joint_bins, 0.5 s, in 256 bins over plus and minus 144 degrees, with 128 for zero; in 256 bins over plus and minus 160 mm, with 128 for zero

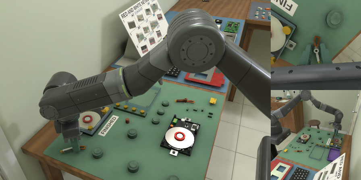R joints -21 64 46 0 70 -19, 723 191 21, 0 0 -100, -65 76 0, 21. Torso joints 409. Base. Camera 320 574 616, 35 -73 -59, -91 -42 -2

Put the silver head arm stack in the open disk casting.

128 128 128 128 128 127 0 128 128 128 128
